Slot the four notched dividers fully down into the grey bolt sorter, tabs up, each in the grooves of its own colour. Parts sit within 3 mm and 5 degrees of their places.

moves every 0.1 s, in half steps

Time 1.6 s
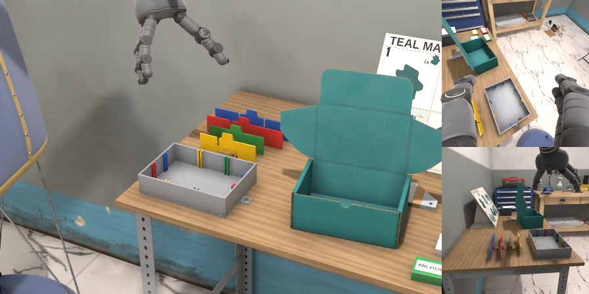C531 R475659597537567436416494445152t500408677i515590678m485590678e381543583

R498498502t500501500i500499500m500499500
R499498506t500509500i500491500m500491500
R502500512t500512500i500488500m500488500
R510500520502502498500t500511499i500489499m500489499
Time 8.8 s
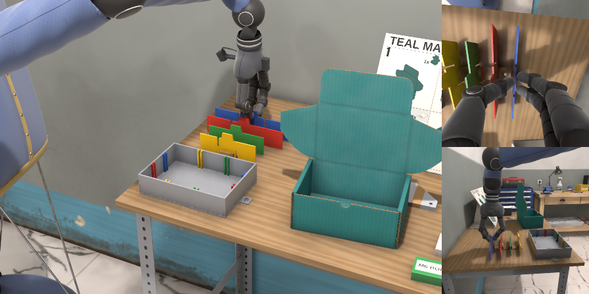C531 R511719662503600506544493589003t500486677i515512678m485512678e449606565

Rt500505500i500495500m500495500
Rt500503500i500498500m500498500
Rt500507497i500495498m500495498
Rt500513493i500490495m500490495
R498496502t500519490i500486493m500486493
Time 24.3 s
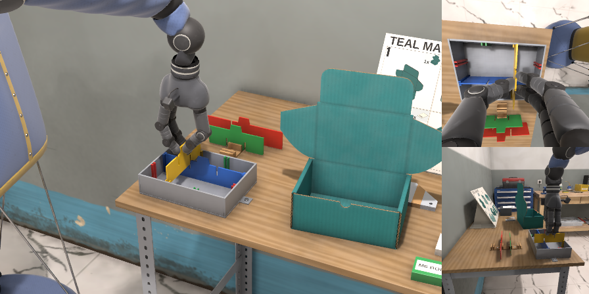C531 R473710602493600504411492545000t500490676i515509677m485510678e414585515

R500516502
R498516502
R498518502
R498518502
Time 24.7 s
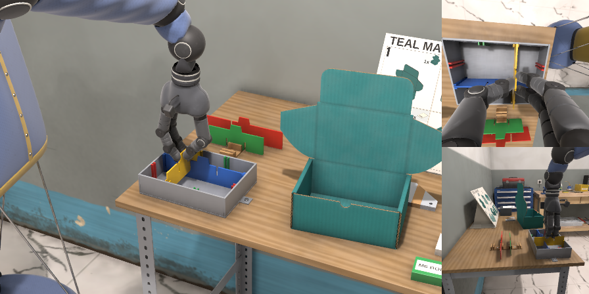C531 R473714602493600504411492545000t500490676i515509677m485510678e416587515

R498518502e509506504
R498514502e507504505
R498510502e508508500
R498508502e508510499
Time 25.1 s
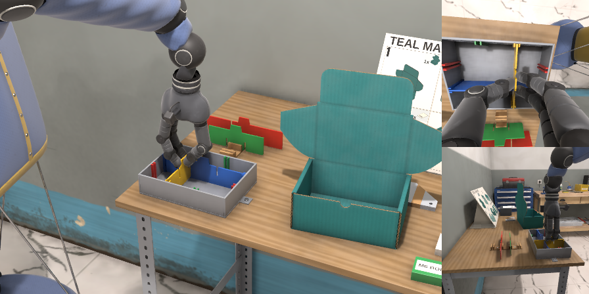C531 R473718602493600503411492545000t500490676i515509677m485510678e418588516

R498504502e506508499
R498502502e504508499
Re504506499
hold
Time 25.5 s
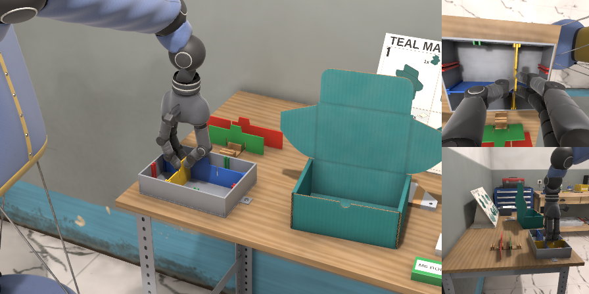C531 R473719602493600504411492545000t500490676i515509677m485510678e418589516

hold
Rt500509496i500493497m500493497
Rt500499500i500499500m500499500
Rt500498500i500501500m500501500
Rt500498500i500503500m500503500
Rt500497500i500504500m500504500
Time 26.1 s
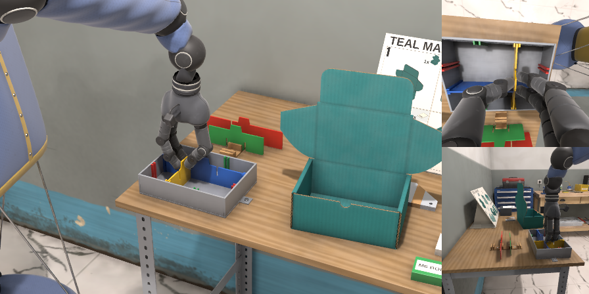C531 R473719602493600504411492545002t500487676i515512678m485512678e418589516

Rt500495500i500505500m500506500
Ri500504500
Ri500503500
hold
hold
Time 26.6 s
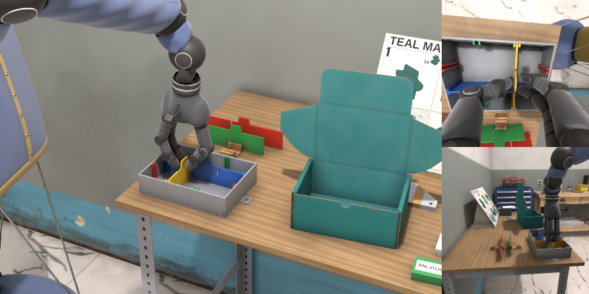C531 R473719602493600504411492545012t500482676i515516678m485517678e418589516

R498490502
R498476502
R507458513498504500500t500499500
R518442531498512500500
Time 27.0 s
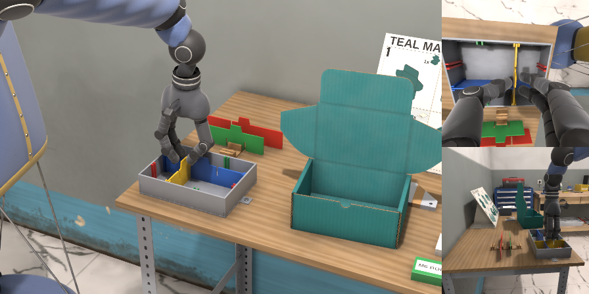C531 R474714603493600503412492546012t500482676i515516678m485517678e417586517

R532450551498530500500
R543474565498556498500e535506546
R548494570498570498500e548520548
R546498569498574498500e549528544
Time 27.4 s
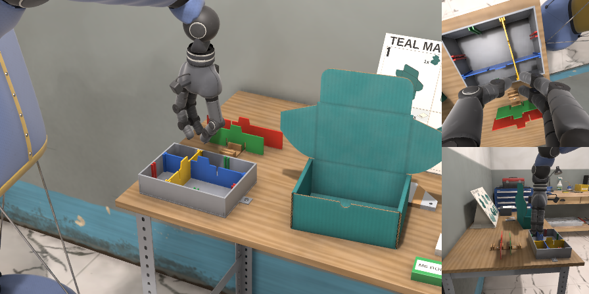C531 R483708616495600504435494576013t500481676i515516678m485517678e423587526

R541498566498576498500e546530538
R539498566500576498500e544532538
R541498566502576498500e542532539
R541500564502576498500
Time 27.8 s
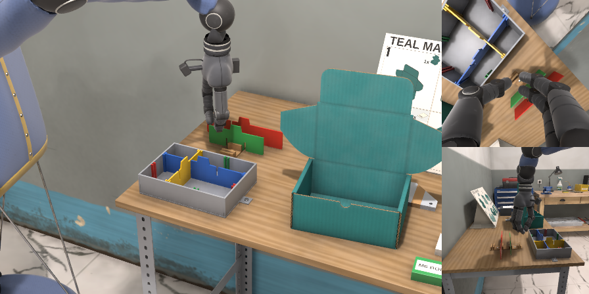C531 R492708630499600505487495599013t500481676i515516678m485517678e433593536

R543498567502574498500
R546498573502572498500
R546500571502556500500e536526562
R538506560502532500500
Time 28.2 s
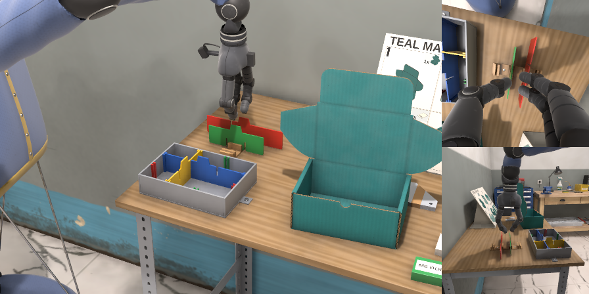C531 R503708645502600506538494592013t500481676i515516678m485517678e442599548

R525510544500516498500
R512514522
R504512509
R501506504
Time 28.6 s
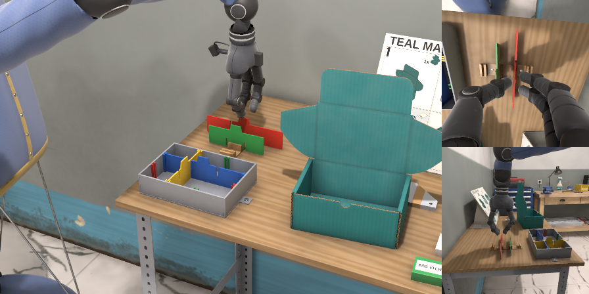C531 R507711651502600505545494589013t500481676i515516678m485517678e445602555

R498502502
hold
hold
hold
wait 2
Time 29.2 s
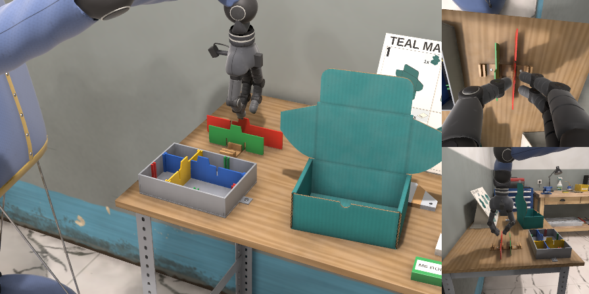C531 R507712651503600505544494589013t500481676i515516678m485517678e445602555

R498508502
R497516505
R497524505
R496526503
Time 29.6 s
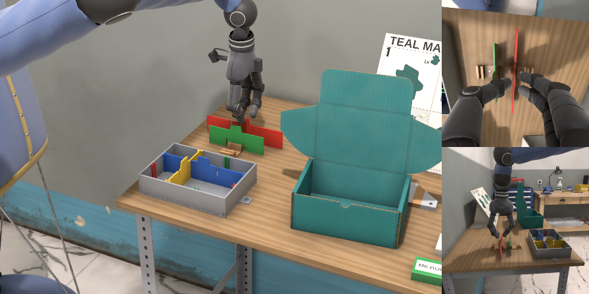C531 R506716651503600505544494589013t500481676i515516678m485517678e447604554

R496522503
R498514500
hold
R498500502
hold
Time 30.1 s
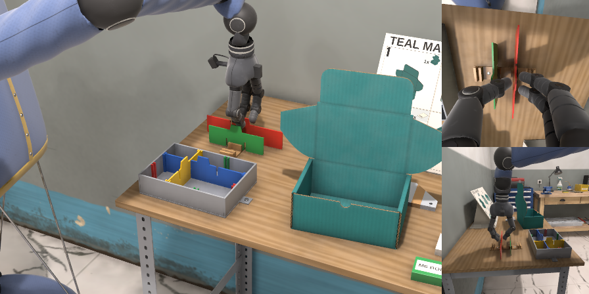C531 R506719651503600505544494589013t500481676i515516678m485517678e448607554

hold
Rt500503500i500497500m500496500
Rt500504500i500496500
Rm500495500
Rt500504500i500496500m500495500
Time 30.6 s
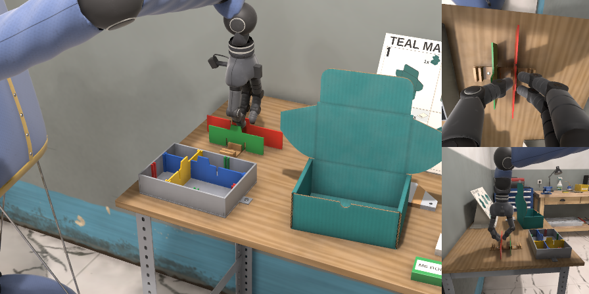C531 R506719651503600505544494589006t500485676i515513678m485514678e448607554

Rt500504500i500496500m500495500
Ri500496500m500495500
Rt500499500i500496500m500496500
Rt500503499i500498499m500497499
